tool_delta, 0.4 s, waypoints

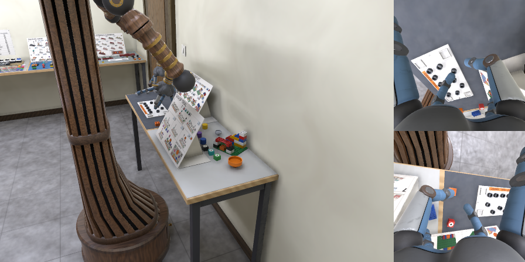R -258 715 1785, -41 91 9, 24 1 97, 40, tips 0 -30 179, 146 0 158, 0 29 178, -146 0 157. L -278 745 2231, 0 100 0, 71 0 71, 40, tips 0 30 179, 146 0 157, 0 -30 178, -146 0 157. Base. Camera 864, 0 45 89, 100 0 0

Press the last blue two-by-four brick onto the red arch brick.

R501481542504504490500t500500500i500500500m500500500r500500500 L499500500500499499501t500500500i499500500m500500500r500500501
